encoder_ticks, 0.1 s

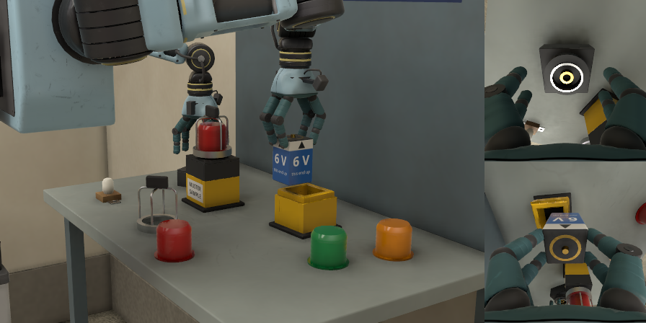R joints 99 14 -105 78 -78 80 61, 505 -20 184, -1 0 -100, -100 -2 1, 49, tips 19 -32 131, 19 33 131, -19 33 131, -19 -33 131. L joints 84 60 -101 82 -91 73 -38, 516 374 85, 0 0 -100, 48 -88 0, 98, tips 19 57 131, 19 -57 131, -19 -57 131, -19 58 131. Torso joints 778. Base. Camera -269 -1104 453, 51 83 -23, 85 -52 0
3180,2205,856,2941,1164,2958,2747,49,19,-32,131,19,33,131,-19,33,131,-19,-33,131,3006,2726,895,2979,1014,2880,1612,98,19,57,131,19,-57,131,-19,-57,131,-19,58,131,778,0,0,2048

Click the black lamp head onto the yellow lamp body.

3161,2176,855,2847,1158,2958,2644,34,19,-4,121,19,-10,112,-19,-10,112,-19,9,114,3007,2727,895,2982,1014,2880,1613,99,19,57,132,19,-58,131,-19,-58,131,-19,57,131,778,0,0,2048
